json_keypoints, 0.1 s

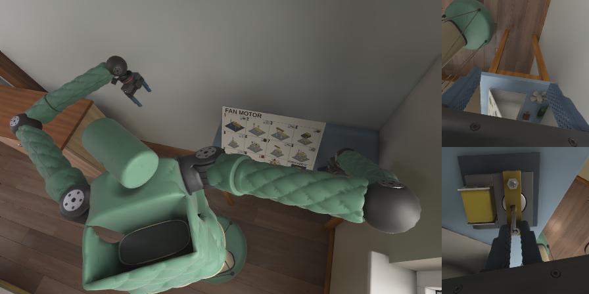R 26 -797 93, 0 0 -100, -99 -11 0, 14. L 622 8 383, -12 -17 -98, 82 -58 0, 90. Base. Camera -312 -313 1296, 49 1 -87, -24 -96 -15
{"right": {"points": [26.3, -796.8, 213.5, 43.1, -795.0, 93.4, 9.0, -798.7, 93.5]}, "left": {"points": [636.1, 28.3, 500.5, 666.9, -23.7, 383.2, 577.2, 39.6, 382.9]}, "base": [0.0, 0.0, 0.000]}

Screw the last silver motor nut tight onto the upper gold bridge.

{"right": {"points": [25.8, -796.7, 213.0, 38.9, -795.3, 92.9, 12.0, -798.2, 93.0]}, "left": {"points": [636.0, 28.1, 500.4, 666.9, -23.7, 383.0, 577.3, 39.5, 382.8]}, "base": [0.1, 0.0, 0.000]}
